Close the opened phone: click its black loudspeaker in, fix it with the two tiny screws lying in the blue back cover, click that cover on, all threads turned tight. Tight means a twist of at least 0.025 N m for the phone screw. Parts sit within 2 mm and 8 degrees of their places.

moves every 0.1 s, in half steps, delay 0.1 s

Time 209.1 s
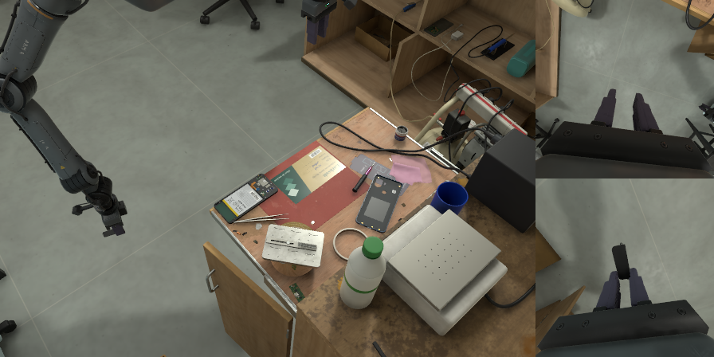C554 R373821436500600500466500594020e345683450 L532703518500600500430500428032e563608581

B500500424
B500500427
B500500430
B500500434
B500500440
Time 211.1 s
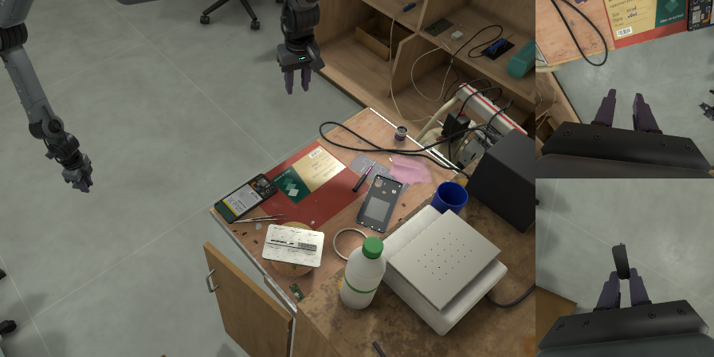C554 R340821475500600499516501599020e320684508 L516703469500600500404500474032e575608503

R559490442493490501500e506510466
R567484430491488502500e509510464
R580478424490484501500e513512460
R595470420489480499500e515512456
R606460415486478499500e517512452
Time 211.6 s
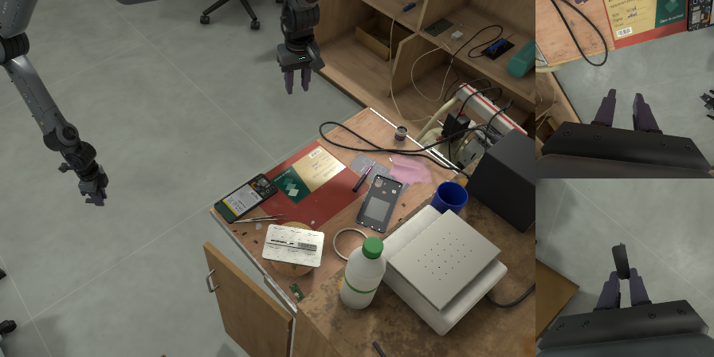C554 R359817457500600491504509600020e323687499 L516703469500600500404500474032e575608502

R618450410483474499500e519512445
R626438411480470498500e520510441
R635424415478464495500e519504436
R641410422476458494500e517498430
R642398432472454492500e514490427
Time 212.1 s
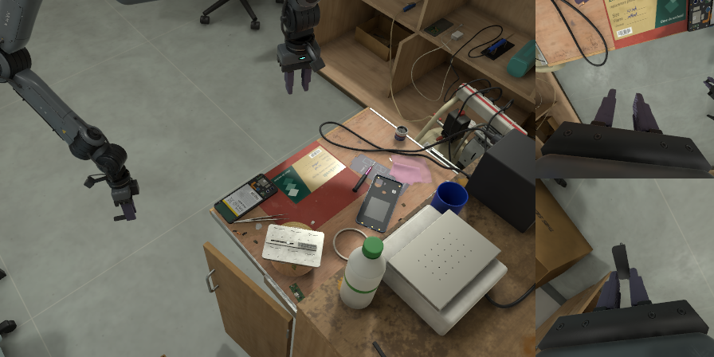C554 R394799433507596473475528593020e328689483 L516703469500600500404500474032e575608502

R639386445470450486500e509480427
R635378461468446480500e500472426
R627372476469444476500e495464429
R613370494471442472500e489454431
R599372508472442466500e484444435
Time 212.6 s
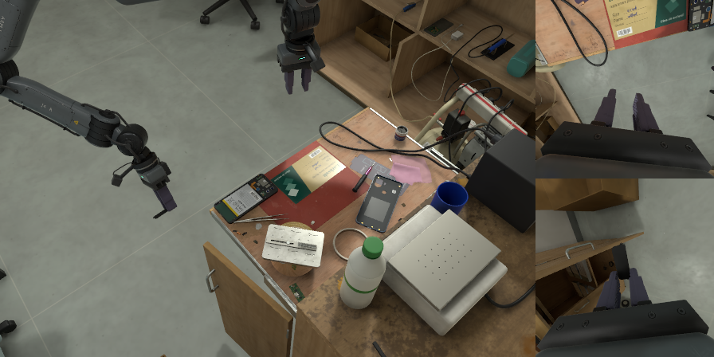C554 R431766421540582458443558558020e329683463 L516703469500600500404500474032e575608503

R583378521476446463500e482442442
R569384528480448462500e483440449
R555390534483450462500e484440453
R542396538488452461500e486442459
R529404541493456461500e489444465
